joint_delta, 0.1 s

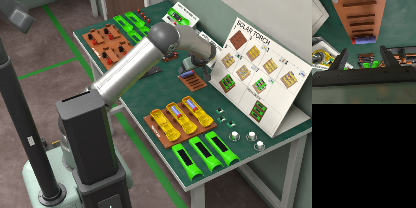R joints 92 55 26 86 31 38 -103, 335 -570 57, 64 1 -77, -2 100 0, 76. Torso joints 493. Camera -1019 140 1206, 70 -28 -66, -44 -90 -9

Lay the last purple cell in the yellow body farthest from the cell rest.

R499503499498499500501500
